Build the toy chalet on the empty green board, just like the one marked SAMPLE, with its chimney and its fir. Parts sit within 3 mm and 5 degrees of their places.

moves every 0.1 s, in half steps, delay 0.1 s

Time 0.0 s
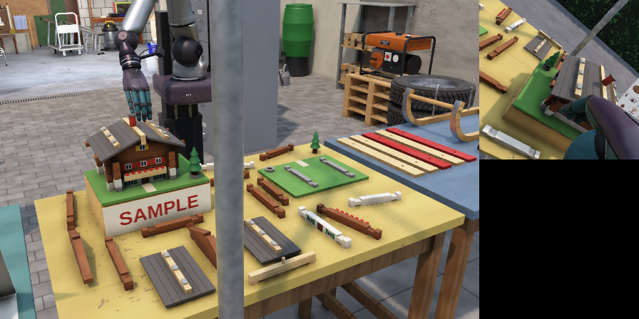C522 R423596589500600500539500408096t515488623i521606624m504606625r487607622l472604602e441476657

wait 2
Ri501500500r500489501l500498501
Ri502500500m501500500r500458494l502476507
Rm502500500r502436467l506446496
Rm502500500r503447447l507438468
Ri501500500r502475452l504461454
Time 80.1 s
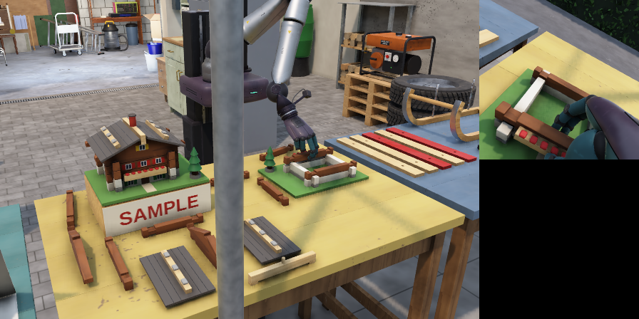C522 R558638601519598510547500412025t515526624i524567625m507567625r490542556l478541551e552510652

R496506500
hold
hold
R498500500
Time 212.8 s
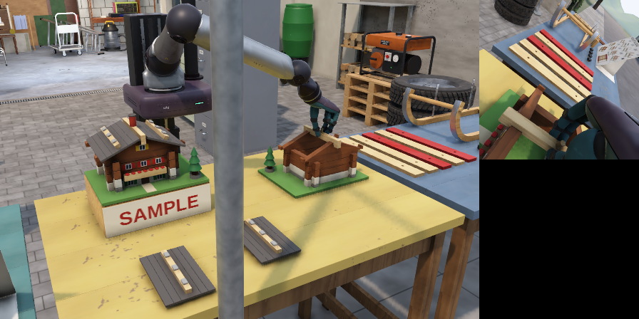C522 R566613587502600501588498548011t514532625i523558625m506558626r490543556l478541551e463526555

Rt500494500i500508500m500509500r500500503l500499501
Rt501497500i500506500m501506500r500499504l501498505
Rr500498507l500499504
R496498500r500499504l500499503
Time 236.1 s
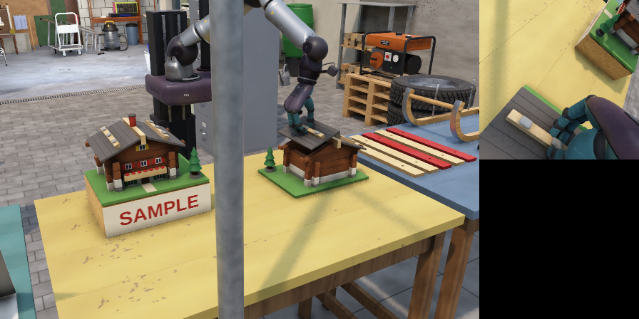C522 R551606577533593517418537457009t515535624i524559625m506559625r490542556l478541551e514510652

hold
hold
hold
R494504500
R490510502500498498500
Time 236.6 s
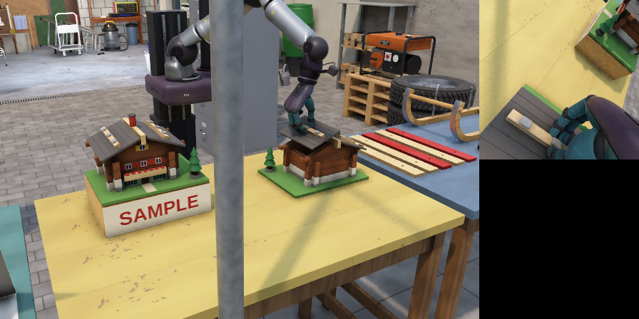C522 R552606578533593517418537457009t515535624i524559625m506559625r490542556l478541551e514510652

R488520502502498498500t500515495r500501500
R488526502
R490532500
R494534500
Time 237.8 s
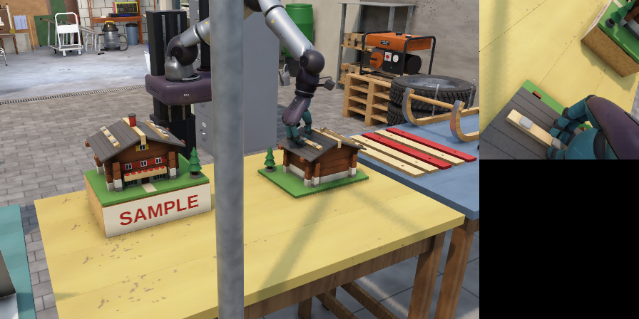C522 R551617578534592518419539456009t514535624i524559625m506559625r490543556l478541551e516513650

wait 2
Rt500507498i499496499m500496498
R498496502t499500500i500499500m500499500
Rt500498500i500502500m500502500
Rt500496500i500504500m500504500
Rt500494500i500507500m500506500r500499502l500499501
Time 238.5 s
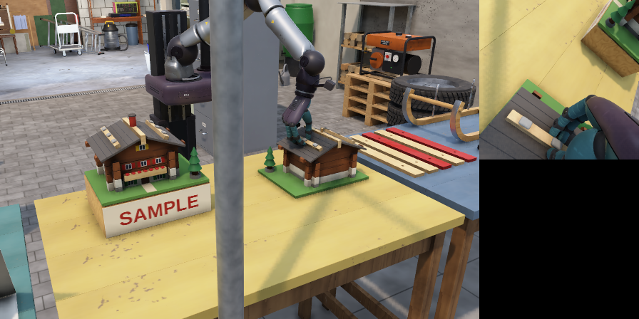C522 R551616579534592518419539456014t514533625i524561625m506561625r490543556l478541551e516513650

Rt501494500i500506500m500506500r500499504l501497503
R496498500t501497500i500503500m500503500l500498505
Rr500499507
Ri500499500r500499505l500500503
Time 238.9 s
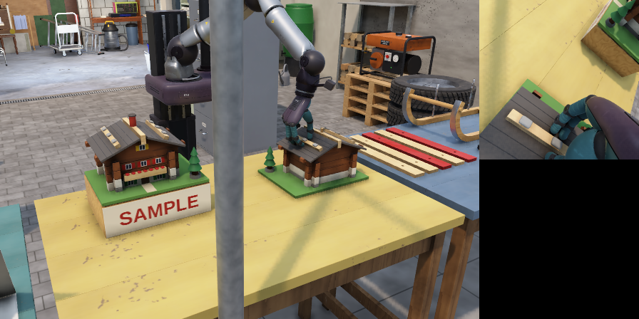C522 R551616579534592518419539456024t515528625i524567625m506567625r490541561l478539555e516513650

Rr500499505
R496498500r500500502l501500502
hold
Rr500500501l501500502
R496498500l500500502
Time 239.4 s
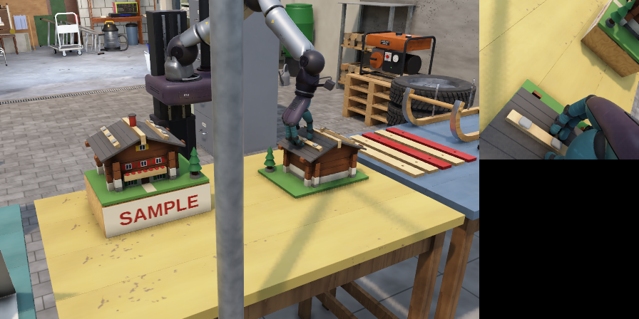C522 R550616578534592518419539456023t515528625i524566625m506566625r490540566l479539559e516513650

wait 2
R496488500t500495500i500505500m500504500
R498476500
R498456502m500504500
R496442504
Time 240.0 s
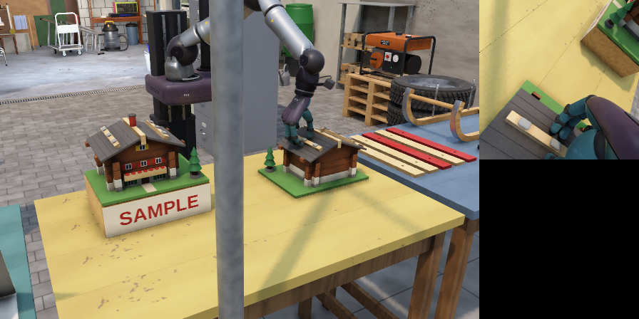C522 R550614578534592518419539456031t515524625i524570625m506570625r490540566l478539559e515511651

R484444510500498500500
R468458520498496502500
R442474536498492504500
R418484552496488506500
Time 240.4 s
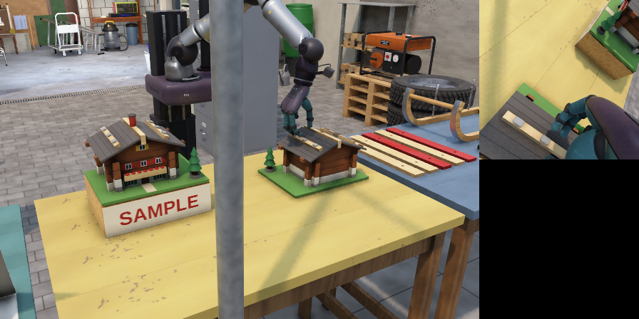C522 R546606581533593518420538454033t515523625i524571625m506571625r490540566l478539559e511505655

R396488562494484508500
R382490569494482510500
R374492567494480510500
R370494565494480512500
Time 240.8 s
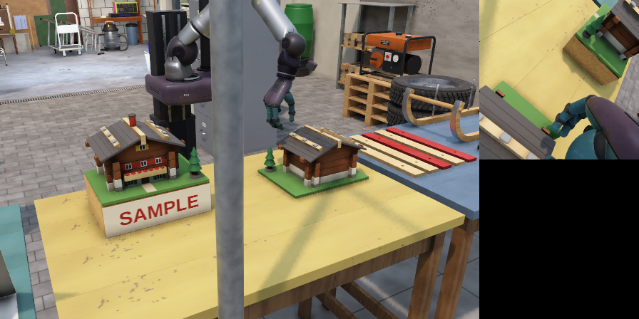C522 R531604590528594518422533447033t515523625i524571625m506571625r490540566l478539559e503494665

R368494559492480510500
R366494555492480510500
R364492547492478510500
R364492539492478510500
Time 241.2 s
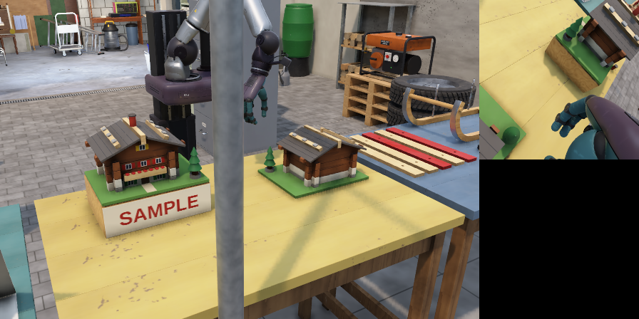C522 R506603601519597517428526435033t515523625i524571625m506571625r490540566l478539559e490485673

R366494533490478510500
R368494525490480510500
R368494517490480510500
R370494509490480510500
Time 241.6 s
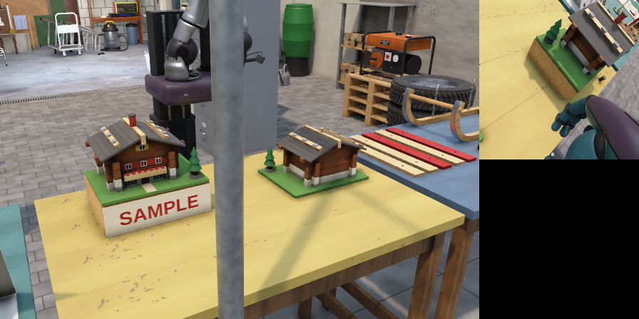C522 R487602605513598514435519427033t515523625i524571625m506571625r490540566l478539559e478480677

R370494503490478508500
R372494497490478508500
R374494489488478508500
R374494481488480508500
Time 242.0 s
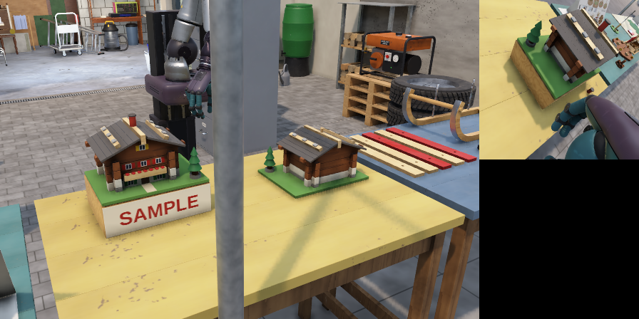C522 R465601605507599510444512418033t515523625i524571625m506571625r490540566l478539559e469477679

R376494471488480508500
R376494465488480508500
R386494461488482506500
R396494458488484506500
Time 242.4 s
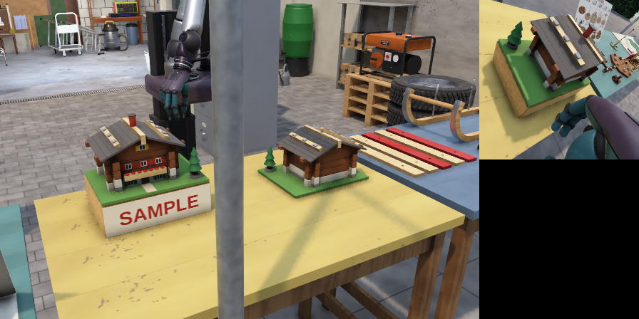C522 R443601600502600503455504411033t515523625i524571625m506571625r490540566l478539559e469477673

R406492456490484506500
R410492454490484506500e510510412
R414494450490486504500e524520398
R412496448490486504500e537534378
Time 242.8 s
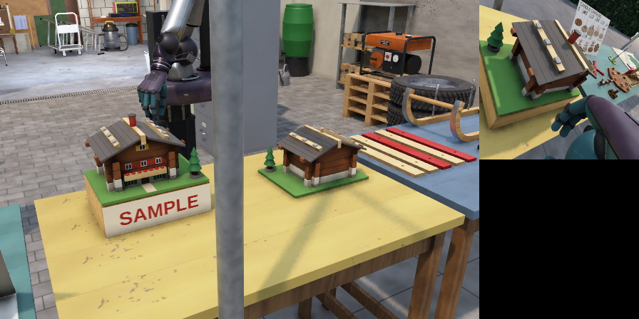C522 R429599593499600498463498407033t515523625i524571625m506571625r490540566l478539559e470478659

R406496438490484502500e523544362
R396496428490482502500e493546358
R390496419490480502500e463546360
R390496413488480502500
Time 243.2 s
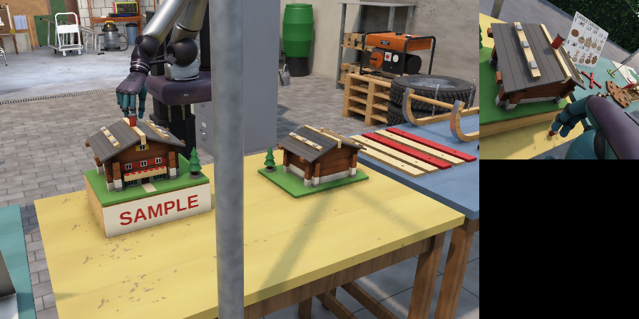C522 R414599583498600493472492404033t515523625i524571625m506571625r490540566l478539559e471485636

R392494409488482502500
R400496408488482502500
R414496416490484502500
R432502430490488502500
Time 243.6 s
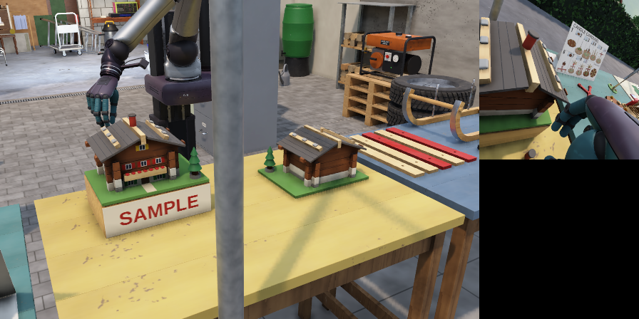C522 R396598567498599487483487402033t515523625i524571625m506571625r490540566l478539559e460493618

R454516454e466542444
R474536474494496500500e478544448
R490562490
R496580498
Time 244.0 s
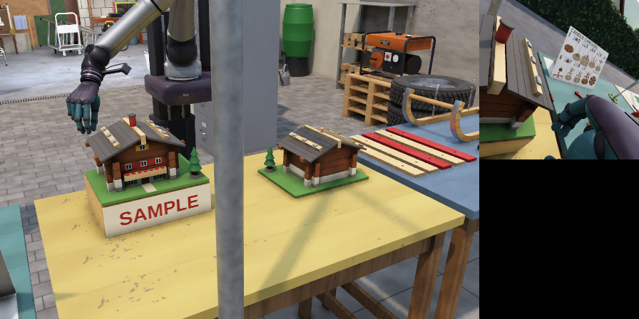C522 R388602559498599483487483402033t515523625i524571625m506571625r490540566l478539559e455501609

R498594502
R498598502
R500598504e484576444
R500598504
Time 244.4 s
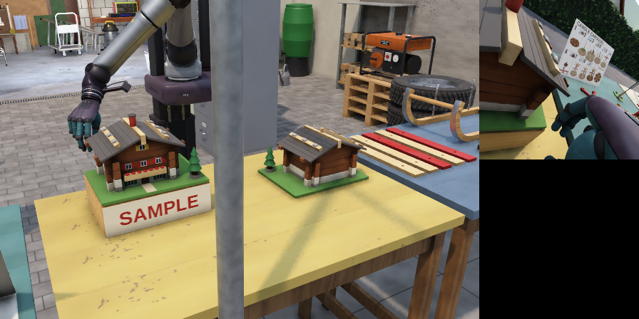C522 R388617558498598483488483402033t515523625i524571625m506571625r490540566l478539559e451512600

R500596504
R500590502
R500576502
R500562504
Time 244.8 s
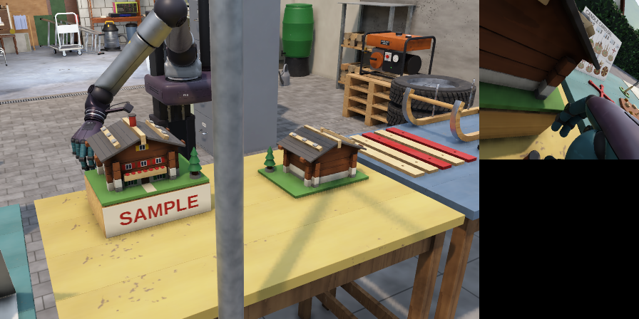C522 R388635559498598483488483402033t515523625i524571625m506571625r490540566l478539559e448524592

R500542504
R500526502
R500514502
hold
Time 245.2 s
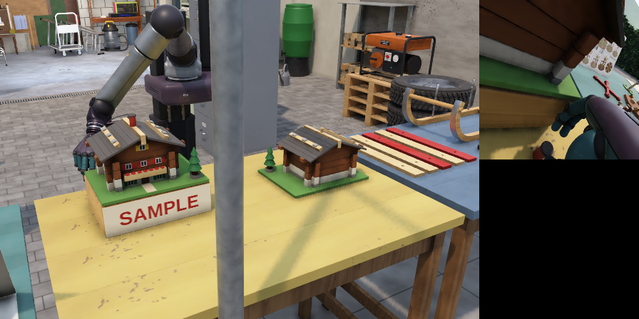C522 R388640559498598483488483402033t515523625i524571625m506571625r490540566l478539559e446529590

hold
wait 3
R502498504
R504498504
hold
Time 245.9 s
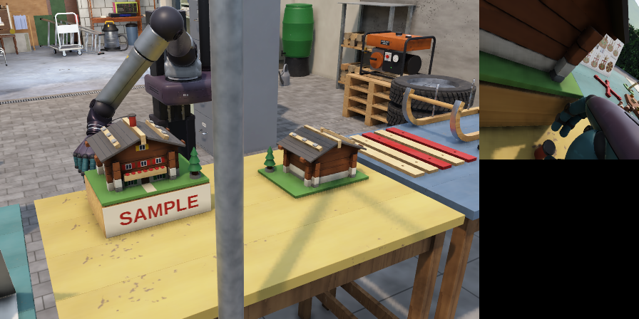C522 R388641559498598483488482402033t515523625i524571625m506571625r490540566l478539559e446529590

hold
hold
R502508502t500504500i500497500m500498500
R502516502t500507500i500495500m500495500e508520492
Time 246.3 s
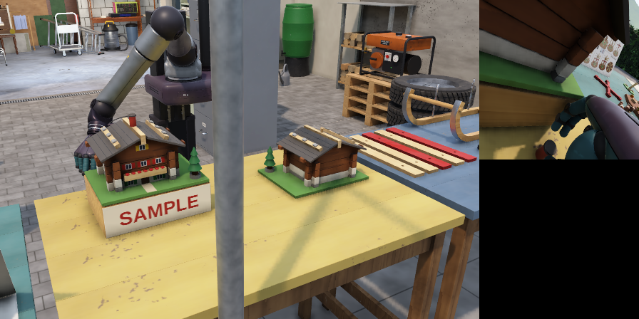C522 R389642559498598482488482402030t515525625i524569625m506570625r490540566l478539559e446529590

R502524502i500495500e504526490
R500524502t500506500i500495500m500495500
R500520502t500505500i500495500m500495500
R500516502t500504500i500495500m500495500
